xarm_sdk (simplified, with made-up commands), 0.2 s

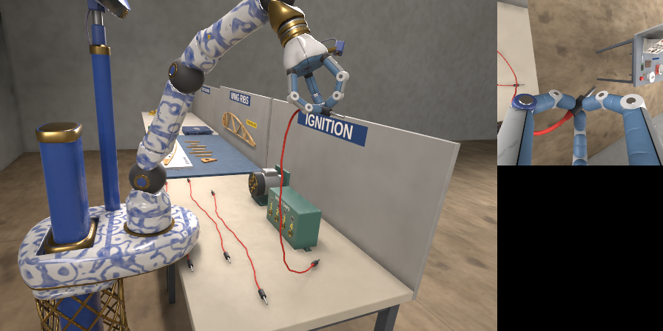R 374 -434 564, 27 -47 -84, -53 -80 28, 13, tips 0 -16 132, 11 6 131, -14 8 132. Base. Camera 32 -918 625, 35 89 -30, 93 -35 7
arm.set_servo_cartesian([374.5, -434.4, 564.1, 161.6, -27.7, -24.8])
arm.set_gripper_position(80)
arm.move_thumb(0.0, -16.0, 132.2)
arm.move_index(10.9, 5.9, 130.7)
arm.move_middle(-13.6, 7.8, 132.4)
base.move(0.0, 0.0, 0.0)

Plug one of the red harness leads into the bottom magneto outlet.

arm.set_servo_cartesian([373.7, -434.2, 564.4, 161.6, -27.7, -24.8])
arm.set_gripper_position(0)
arm.move_thumb(0.0, -9.1, 127.4)
arm.move_index(10.0, 4.6, 130.7)
arm.move_middle(-7.2, -0.2, 126.6)
base.move(-26.7, 27.1, 0.1)
